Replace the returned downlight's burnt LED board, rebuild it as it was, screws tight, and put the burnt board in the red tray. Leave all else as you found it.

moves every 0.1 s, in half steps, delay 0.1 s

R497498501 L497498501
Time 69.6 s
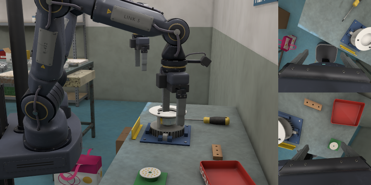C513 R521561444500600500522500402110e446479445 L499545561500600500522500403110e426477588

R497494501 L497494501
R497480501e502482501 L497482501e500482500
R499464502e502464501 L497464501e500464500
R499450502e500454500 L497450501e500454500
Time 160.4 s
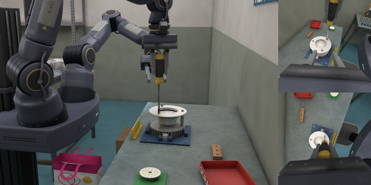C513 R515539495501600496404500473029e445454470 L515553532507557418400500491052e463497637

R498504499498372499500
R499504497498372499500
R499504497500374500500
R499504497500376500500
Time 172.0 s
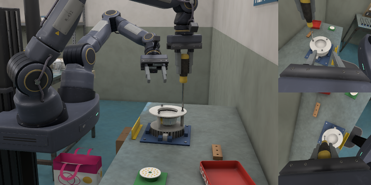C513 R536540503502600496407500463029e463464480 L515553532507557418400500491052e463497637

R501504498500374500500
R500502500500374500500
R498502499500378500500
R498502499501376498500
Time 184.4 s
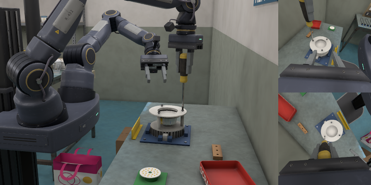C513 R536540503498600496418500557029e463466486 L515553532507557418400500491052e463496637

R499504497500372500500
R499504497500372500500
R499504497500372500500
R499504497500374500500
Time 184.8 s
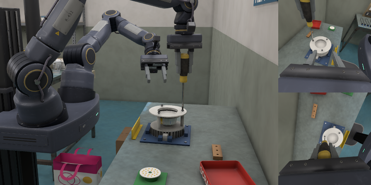C513 R536540503502600496404500472029e463464480 L515553532507557418400500491052e463497637

R499504497500372500500
R498504499500374500500
R498504499498372499500
R498504499498374499500
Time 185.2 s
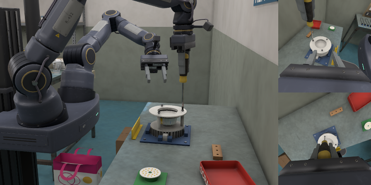C513 R536540503505600499472500404029e464464471 L515553532507557418400500491052e463497637

R498504499500372500500
R498502499500372500500
R498502499500370500500
R498502499500372500500
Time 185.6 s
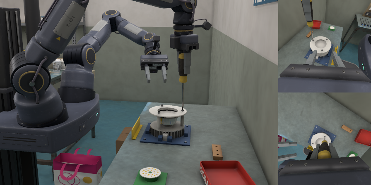C513 R536540503504600502548500412029e466466465 L515553532507557418400500491052e463497637

R496502498500372500500
R496502498501374498500
R496502498501374498500
R496502498500372500500
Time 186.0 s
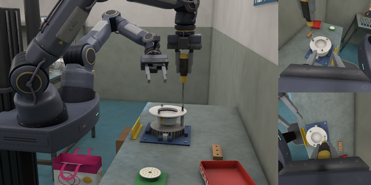C513 R536540503501600504599500483029e469469460 L515553532507557418400500491052e463497637

R496502498500372500500
R497502497500372500500
R497502497500374500500
R497502497500372500500
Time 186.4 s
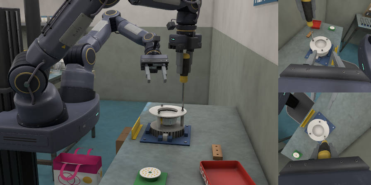C513 R536540503497600502566500575029e474474456 L515553532507557418400500491052e463496637

R497502497500374500500
R497502497502370501500
R498502495502380501500
R499502497502422501500
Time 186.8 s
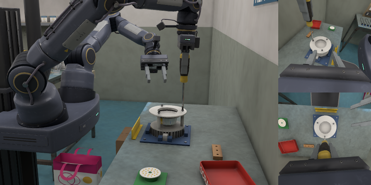C513 R536540503496600499494501600029e477477455 L515553532507557418400500491052e463496637

hold
R498502499500492500500
hold
hold
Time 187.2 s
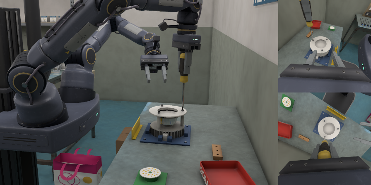C513 R536540503496600498461500592029e478478454 L515553532507557418400500491052e463496637

R496494498
R496488498500508500500
R496488498500550500500
R498494499500594500500
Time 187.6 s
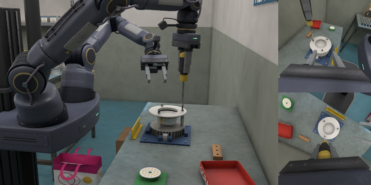C513 R536538503496600498466500594029e477478454 L515553532507557418400500491052e463497637

R498498499501618498500
R498498499501624498500
R498496499502626501500
R498496499502626501500
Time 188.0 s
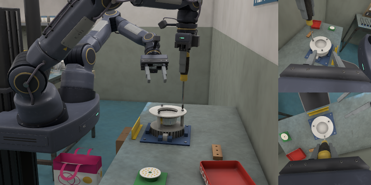C513 R536538503496600502547500588029e475475456 L515553532507557418400500491052e463496637

R498498499500626500500
R498498499500624500500
R498498499500624500500
R499498497500626500500
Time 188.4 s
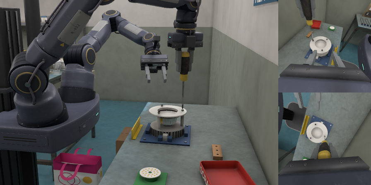C513 R536538503499600505598500518029e471470458 L515553532507557418400500491052e463496637

R499498497500626500500
R499498497500626500500
R499498497500624500500
R499498497500624500500
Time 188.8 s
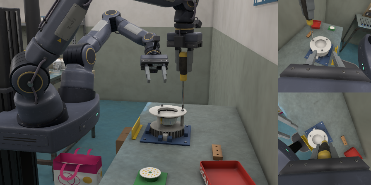C513 R536538503503600503575500434029e467467463 L515553532507557418400500491052e463497637

R499498497503624499500
R497498497501624498500
R497498497500626500500
R496498498500626500500
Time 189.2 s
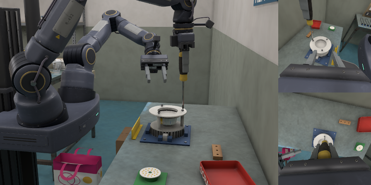C513 R537538503505600500496500400029e464464469 L515553532507557418400500491052e463497637

R497498497502626501500
R497498497502626501500e500502529
R497500497500626500500
R496498498500626500500
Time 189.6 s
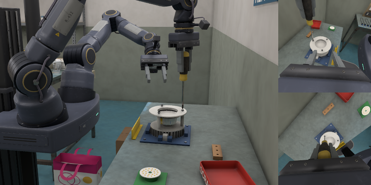C513 R537538502502600497419500441029e463464476 L515553532507557418400500491052e463496637

R496498500500624500500
R496498498500624500500
R497498497500624500500
R495498497500624500500
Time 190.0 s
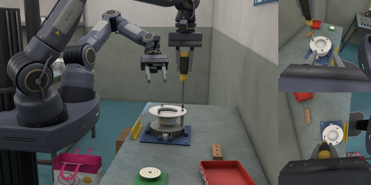C513 R536538502498600496407500538029e463465485 L515553532507557418400500491052e463496637

R496498500501624498500
R496500500498618499500
R496506498500574500500
R499512497500520500500
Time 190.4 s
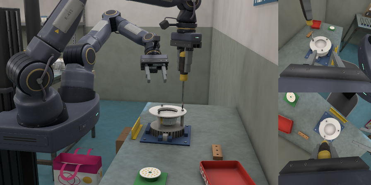C513 R536538503496600498456500590029e462466489 L515553532507557418400500491052e463496637

R497510497500456500500
R497504497498404499500
R497504497500378500500
R500504496500372500500
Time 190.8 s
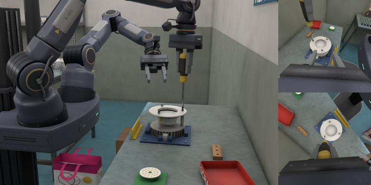C513 R536539503498600496425501566029e462466488 L515553532507557418400500491052e463496637

R499504497500374500500
R499504497500374500500
R499504497500374500500
R499504497500370500500
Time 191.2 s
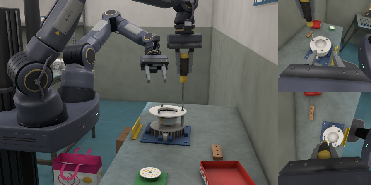C513 R536539502502600496404501473029e463464480 L515553532507557418400500491052e463496637

R499504497498372499500
R498504499498374499500
R500504500500370500500
R500504500500372500500
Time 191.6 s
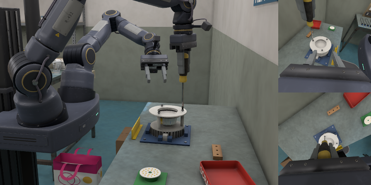C513 R536539503505600498451500413029e463464474 L515553532507557418400500491052e463496637

R498504499500372500500
R498504499500374500500
R498504499500370500500
R496504498500372500500
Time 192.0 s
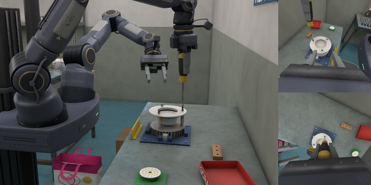C513 R537539503504600502538500407029e465465467 L515553532507557418400500491052e463496637

R496502498501370498500
R496502498501372498500
R496502498500372500500
R496502498500372500500
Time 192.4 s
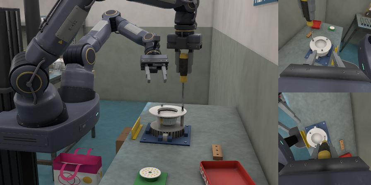C513 R536539503501600505596500472029e469468461 L515553532507557418400500491052e463496637

R496502498501372498500
R496502498501370498500
R496502498500372500500
R496502498500374500500
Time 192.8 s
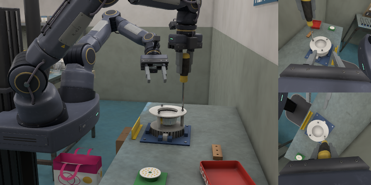C513 R536539503497600503575500566029e474473457 L515553532507557418400500491052e463496637

R497502497500370500500
R497502497500374500500
R497502497500372500500
R497502497500382500500
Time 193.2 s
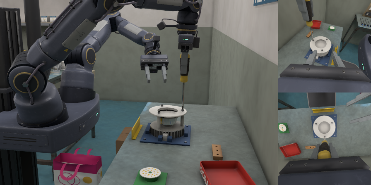C513 R536539503496600499494501600029e477477455 L515553532507557418400500491052e463496637

R497502497502424501500
R499502497502468501500
hold
hold
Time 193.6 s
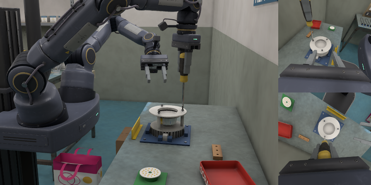C513 R536539503496600498461500592029e478478454 L515553532507557418400500491052e463496637

R496496498
R496488498500508500500
R496488498500550500500
R498492499500596500500
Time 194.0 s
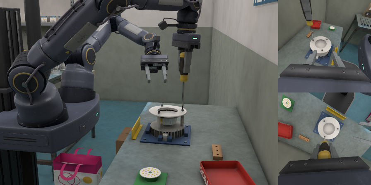C513 R536538503496600498466500594029e478478454 L515553532507557418400500491052e463496637

R498496499500618500500e491490505
R498496499501624498500
R498498499500624500500
R497498501502626501500
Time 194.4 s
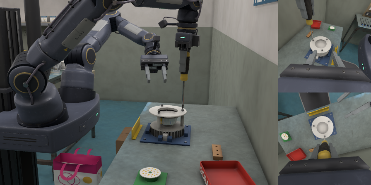C513 R536538503496600502547500588029e475475455 L515553532507557418400500491052e463496637

R500498500502626501500
R498498499500624500500
R499498497500624500500
R498498499500624500500
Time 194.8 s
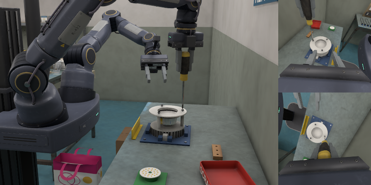C513 R536538503499600505598500519029e472471457 L515553532507557418400500491052e463496637

R499498497500628500500
R499498497500626500500
R499498497500624500500
R497498497500624500500
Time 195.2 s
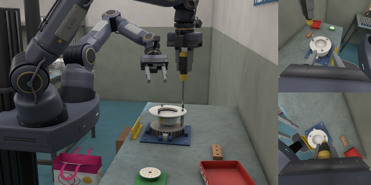C513 R537538503503600504575500434029e467467462 L515553532507557418400500491052e463496637

R497498497500624500500
R497498497500626500500
R499498497501626498500
R499498497501626498500
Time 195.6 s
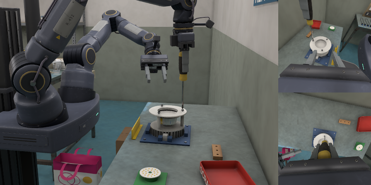C513 R537538503505600500495500400029e465465468 L515553532507557418400500491052e463496637

R497498497502624501500
R495500496502626501500
R495500497500626500500
R496498498500626500500
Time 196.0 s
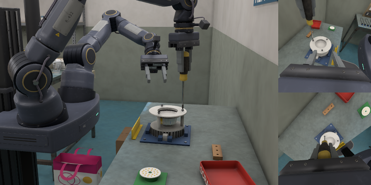C513 R536538502503600497419500441029e463464475 L515553532507557418400500491052e463496637

R496498498500624500500
R496498498500624500500
R496498498501624498500
R496498498501626498500
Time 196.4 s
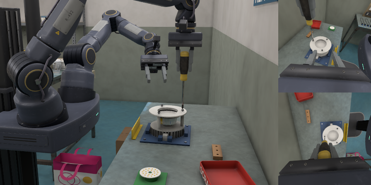C513 R536538502499600496404500527029e463465483 L515553532507557418400500491052e463496637

R496498498500624500500
R496500500500620500500
R496506500500578500500
R496512498500522500500
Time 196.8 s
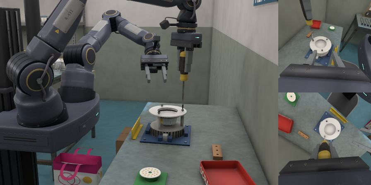C513 R536539503496600498459500591029e462466489 L515553532507557418400500491052e463496637

R499510497500454500500
R499504497500404500500
R500504496500380500500
R500504496500374500500
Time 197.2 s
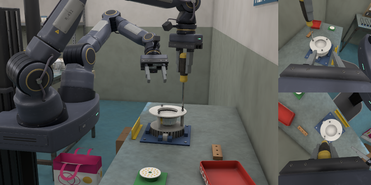C513 R536539503497600497425500567029e463466487 L515553532507557418400500491052e463496637

R499504497500372500500
R499504497500370500500
R499504497500370500500
R499504497500370500500
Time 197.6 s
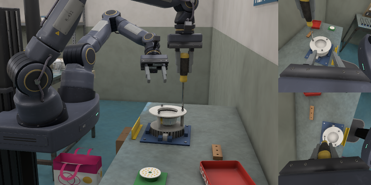C513 R536539503502600496404500472029e463464479 L515553532507557418400500491052e463496637

R499504497500372500500
R498504499498372499500
R498504499498370499500
R498504499500370500500
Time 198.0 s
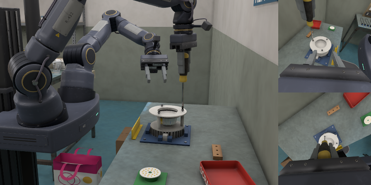C513 R536539503505600498451500413029e463464474 L515553532507557418400500491052e463496637

R499504497500372500500
R498504499500370500500
R498504499500370500500
R498504499500370500500
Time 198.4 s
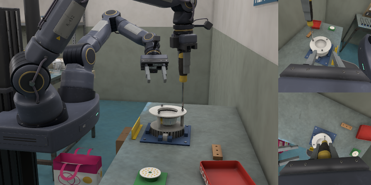C513 R537539503504600502549500413029e466466465 L515553532507557418400500491052e463497637

R496504498500374500500
R496502498501372498500
R496502498501372498500
R496502498500374500500
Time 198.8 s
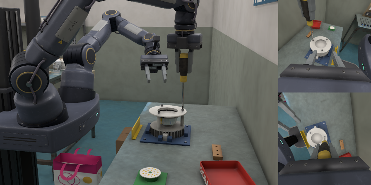C513 R536539503501600505596500472029e469468460 L515553532507557418400500491052e463496637

R496502498500372500500
R496502498500370500500
R496502498501370498500
R497502497501370498500
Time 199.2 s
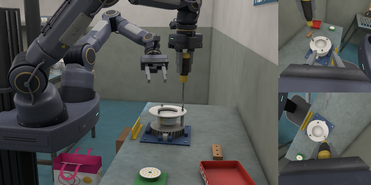C513 R536539503497600503575500567029e474473456 L515553532507557418400500491052e463496637

R497502497500372500500
R497502497500370500500
R497502497500372500500e520526485
R497502497500380500500
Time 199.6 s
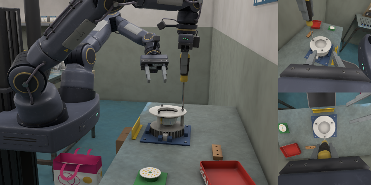C513 R536539503496600500505501600029e476476455 L515553532507557418400500491052e463496637

R499502497502422501500
hold
hold
hold
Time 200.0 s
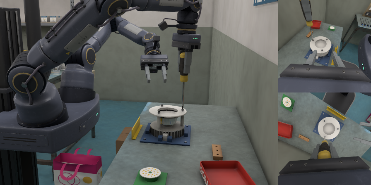C513 R536539503496600498461500592029e478479453 L515553532507557418400500491052e463496637

R496496498
R496488498500506500500
R496488498500548500500
R498492499500596500500
R498496499503620499500
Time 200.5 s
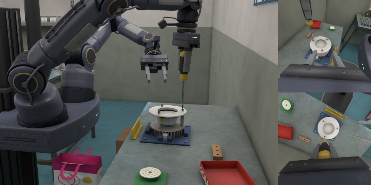C513 R536538503495600498474500596029e478478454 L515553532507557418400500491052e463497637

R498496499501624498500
R498498499500626500500
R497498501500624500500
R498498499502626501500
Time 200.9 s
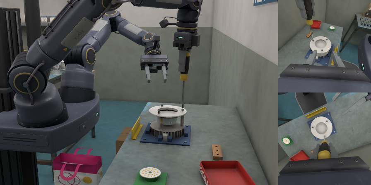C513 R536538503496600503565500576029e474473456 L515553532507557418400500491052e463496637

R498498499502626501500
R499498497500624500500
R500498500500626500500
R499498497500626500500
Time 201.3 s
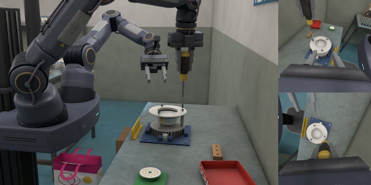C513 R536538503500600505600500508029e470470458 L515553532507557418400500491052e463497637

R499498497500628500500
R499498497500624500500
R499498497500626500500
R497498497500624500500
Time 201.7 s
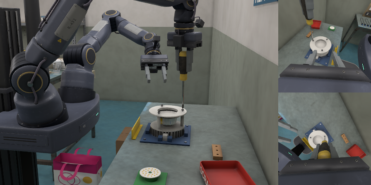C513 R537538503504600503559500419029e466466465 L515553532507557418400500491052e463497637

R497498497501626498500
R497498497501628498500
R497498497502624501500
R497498497502624501500
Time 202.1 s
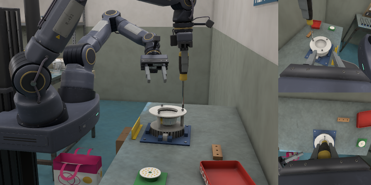C513 R537538503505600499484500401029e464464470 L515553532507557418400500491052e463497637

R497498497500624500500
R496498498500626500500
R496498498501626498500
R495500497501626498500
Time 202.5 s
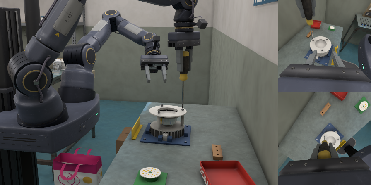C513 R536538502502600496408500461029e463464479 L515553532507557418400500491052e463496637

R495498497500624500500
R496498498500624500500
R498498499500626500500
R496498498500624500500
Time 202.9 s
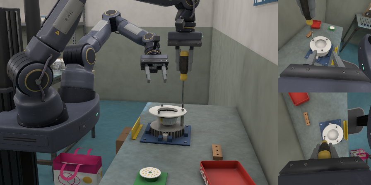C513 R536538502498600495407500538029e462465484 L515553532507557418400500491052e463496637

R496500498500616500500e501506518
R496506500501576498500
R498512499501524498500
R497510497500456500500
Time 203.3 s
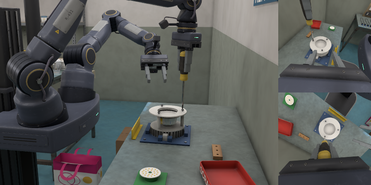C513 R536538503496600498458500591029e462466488 L515553532507557418400500491052e463496637

R499504497500406500500
R499504497500382500500
R499504497500376500500
R499504497500374500500
